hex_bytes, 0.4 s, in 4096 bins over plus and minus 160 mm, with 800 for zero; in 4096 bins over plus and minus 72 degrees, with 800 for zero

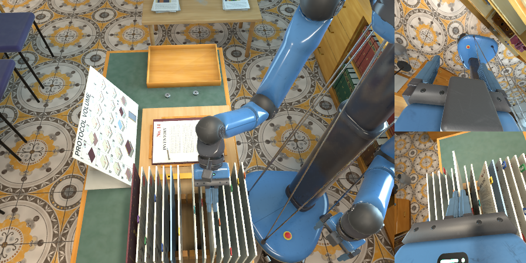R 46 810 291, 4 76 -65, -100 0 -5, 5. L 416 938 226, 0 100 0, -48 0 88, 94. Base. Camera 1105, 1 83 56, 100 -1 0

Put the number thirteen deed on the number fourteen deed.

73781738081394D7F9FFF800800800800800800000800800800
